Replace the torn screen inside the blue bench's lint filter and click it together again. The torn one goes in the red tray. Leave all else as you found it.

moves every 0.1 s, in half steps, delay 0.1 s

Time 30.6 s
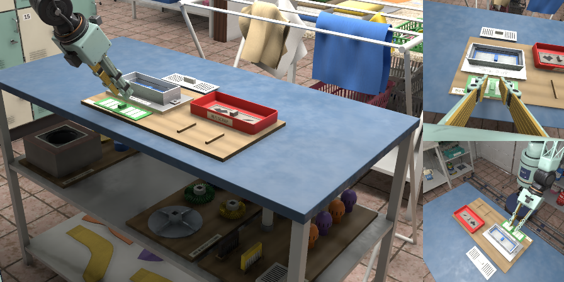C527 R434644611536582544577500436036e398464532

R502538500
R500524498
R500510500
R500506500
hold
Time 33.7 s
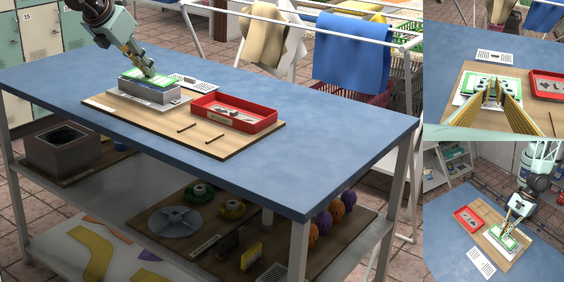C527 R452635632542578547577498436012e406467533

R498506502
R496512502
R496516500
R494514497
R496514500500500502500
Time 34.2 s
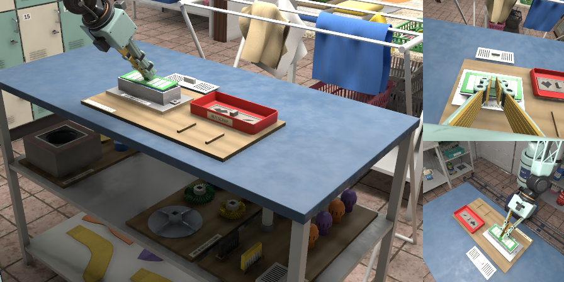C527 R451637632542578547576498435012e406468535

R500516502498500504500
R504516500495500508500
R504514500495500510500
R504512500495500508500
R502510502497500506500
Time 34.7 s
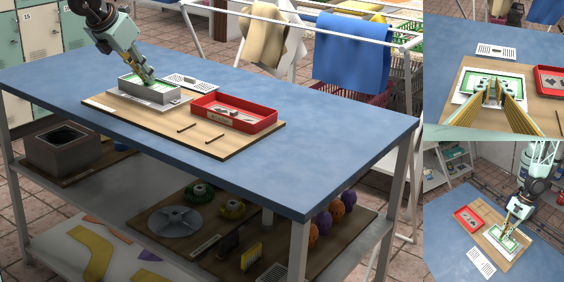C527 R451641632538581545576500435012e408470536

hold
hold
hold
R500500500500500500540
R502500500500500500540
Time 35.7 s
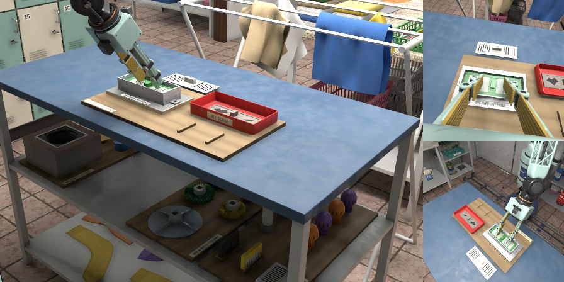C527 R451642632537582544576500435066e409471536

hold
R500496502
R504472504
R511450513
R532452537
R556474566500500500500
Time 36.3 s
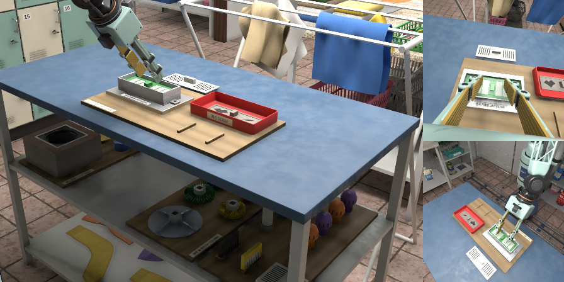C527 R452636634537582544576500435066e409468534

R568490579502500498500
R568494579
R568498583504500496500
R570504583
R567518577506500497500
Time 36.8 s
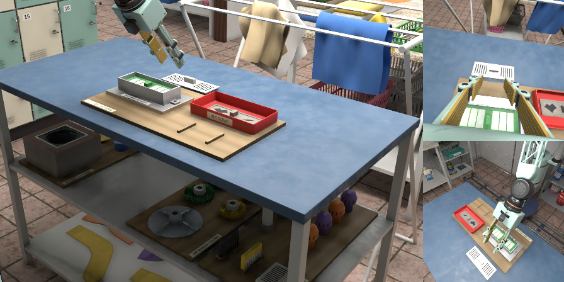C527 R467633651537582543576500435066e417477539

R558536566
R538544544505498494500
R522540524
R509524511
R504510504504500498500
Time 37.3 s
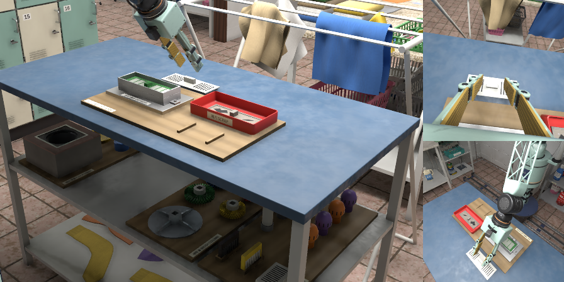C527 R481642667538581545576500436066e424492548

hold
hold
hold
hold
R500512500
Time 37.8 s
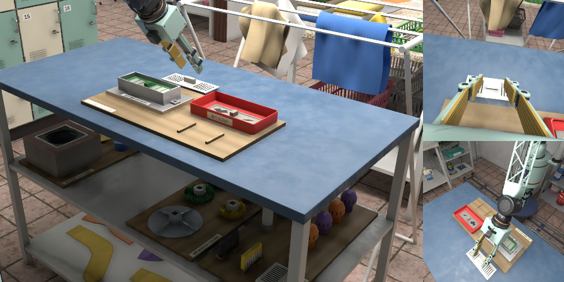C527 R481644667539580546576500435066e425493548

R500528500
R500536502
R500534502
R500524500
R500516500
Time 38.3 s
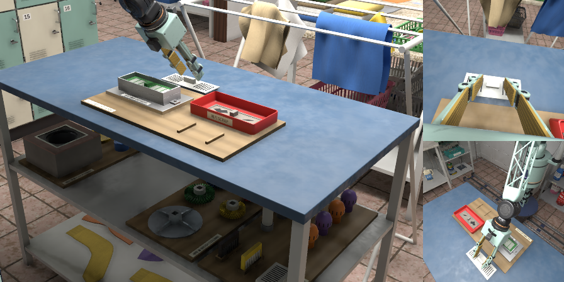C527 R481650668539580546576500435066e425497550

hold
hold
hold
R500500500500500500460
R502502500500500500460
R500500500500500500460
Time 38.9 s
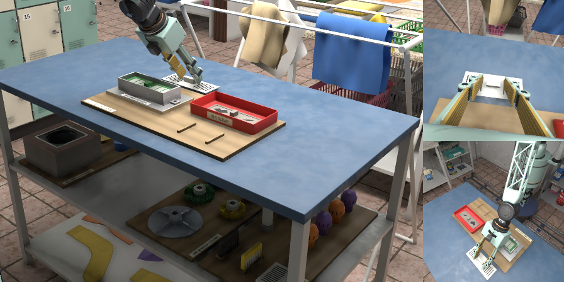C527 R481652668539580546576500436066e425498551

R500500500500500500460
R500500500500500500460
R500500500500500500490
R500500500500500500490
R500500500500500500490
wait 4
R500478500
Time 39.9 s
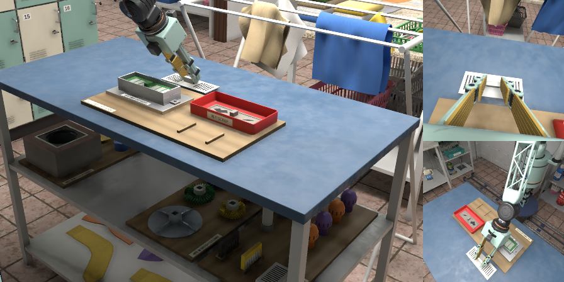C527 R481652668539580546576500435042e425499551

R500456498
R495432493
R489424489
R479420472
R466426458500500498500
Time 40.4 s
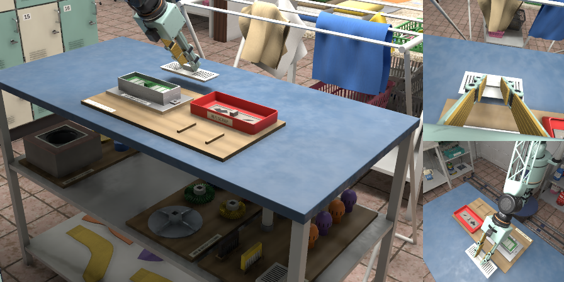C527 R480639667539580547577500436042e424489546

R453450443500500496500
R443474430
R437490425500502498500
R438500421498502498500
R439508424498502498500
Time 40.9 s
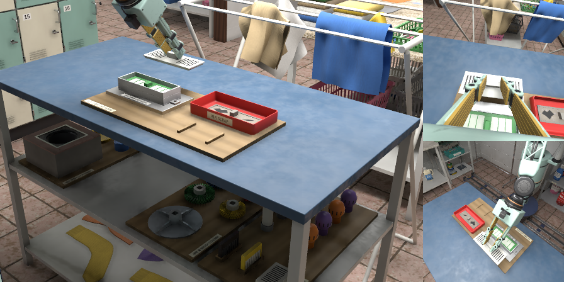C527 R467626651540577549577500436042e415471535

R443514426498502498500
R452520437
R463528452
R479530472
R489526485
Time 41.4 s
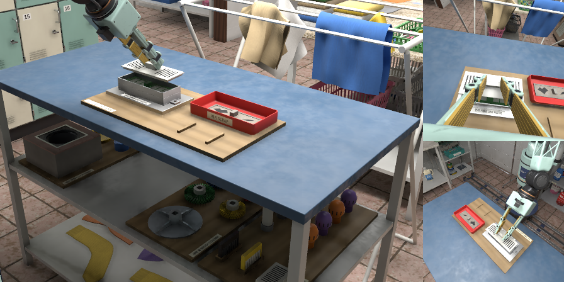C527 R453630634542576549576499436042e406465531

R496516496
R498506500
hold
hold
hold
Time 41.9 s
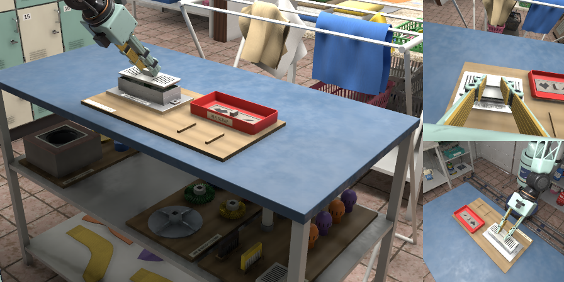C527 R452633632542577548576499435042e406466533

R498504500
R496510500
R496512500
R496510500
R500510500495500506500
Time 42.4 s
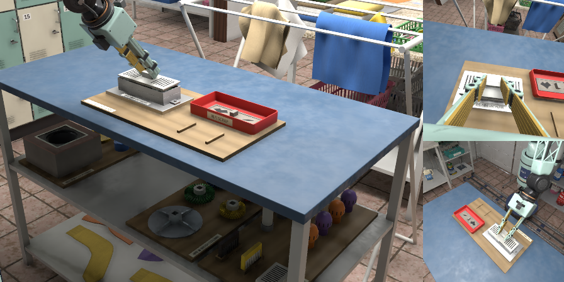C527 R451636632542577548576499435042e405467534

R502508500493500509500
hold
R500500500
hold
R500500500500500502500
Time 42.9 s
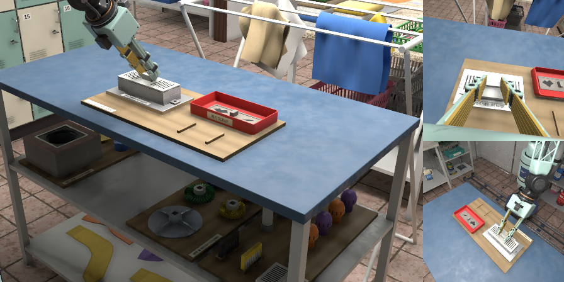C527 R451637632539580546576500435042e407468534

hold
hold
R500504500
R502508500
R500512500500500500500
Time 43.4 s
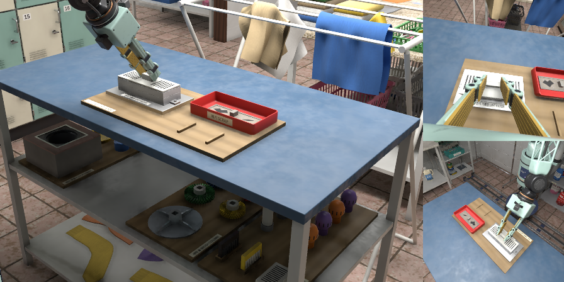C527 R451637632539580546576500435042e407468534

R500516500
R500520500
R502524500
hold
hold
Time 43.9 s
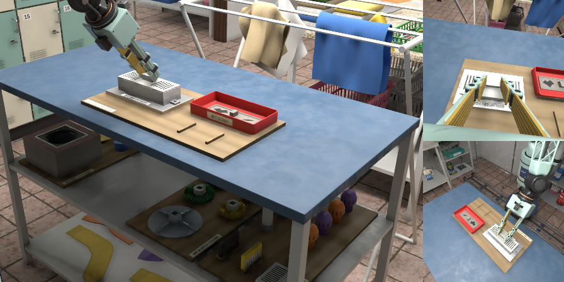C527 R451637632539579547576500435043e407468534

R502516500
R500512500
R500506500
R502500500
R502498500
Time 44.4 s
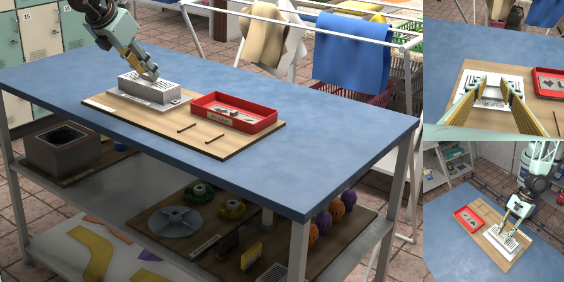C527 R451637632539580546576500435042e407468534

R500496500
hold
hold
R500500500
hold
hold
hold
R500500500500500500532
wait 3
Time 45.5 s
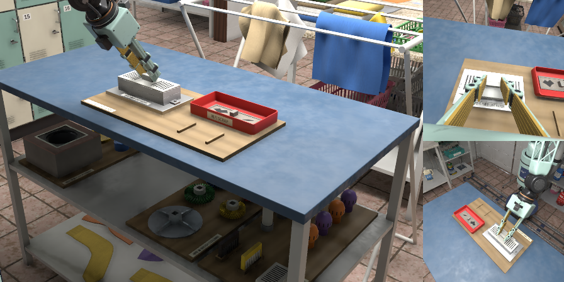C527 R451637632539580546576500435042e407468534

hold
hold
R500488500
R500460500
R495434491
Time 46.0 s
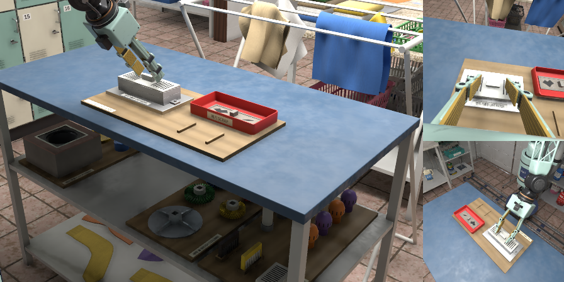C527 R451636632539580546576500435075e407467534

R482420478
R471420465
R460428454
R459442452
R464456458
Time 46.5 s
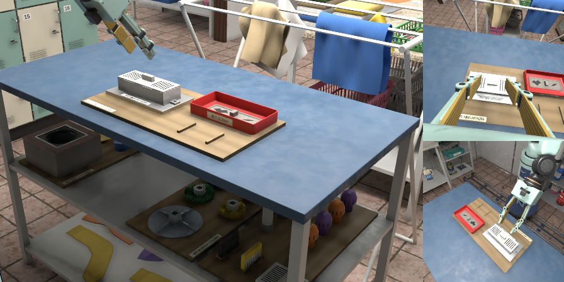C527 R446616625538580547576501436075e402452519

R477472470
R489490485
hold
hold
hold
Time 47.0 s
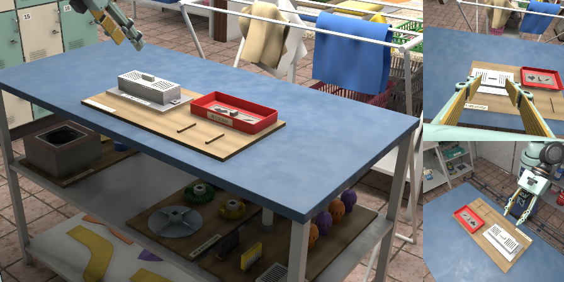C527 R440609619539580546576501435075e398446511

hold
hold
hold
hold
hold
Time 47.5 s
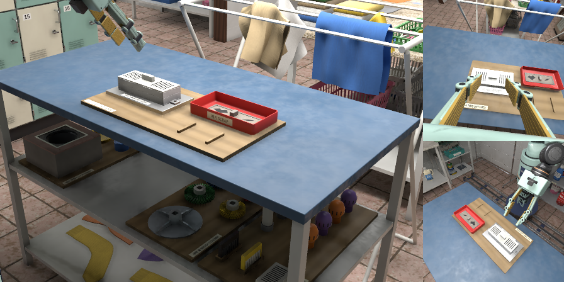C527 R440609619539580546576500435075e398446512

hold
hold
hold
hold
hold
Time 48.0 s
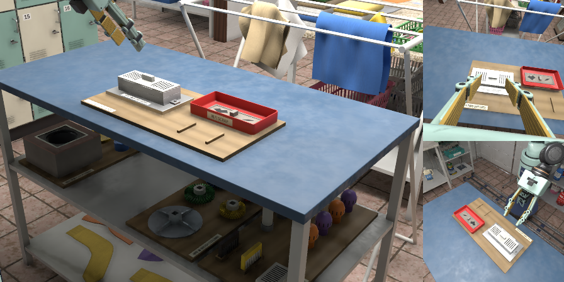C527 R440609619539580546576500435075e398446512

done
